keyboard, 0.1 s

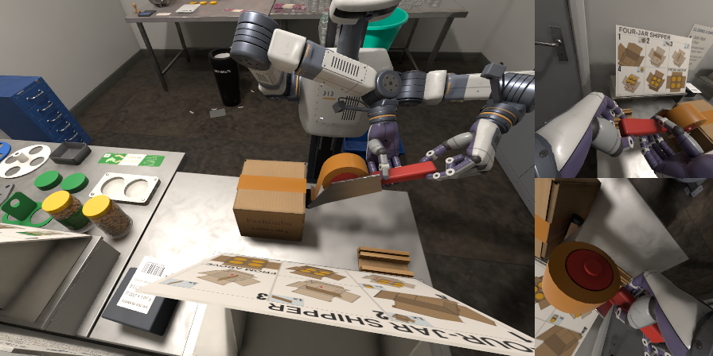R 251 440 358, -3 7 -100, 11 99 7, 15, tips 18 37 122, 19 68 126, 4 65 125, -13 62 122, -27 61 109. L 341 412 357, -71 70 6, 10 1 100, 18, tips 15 -24 124, 16 -67 125, 6 -45 63, -10 -42 56, -22 -42 51. Base. Camera 635, -4 76 64, 100 5 0

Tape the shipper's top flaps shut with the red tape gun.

R> x15 L> x15 thumb 0 1 1 index 0 -1 0
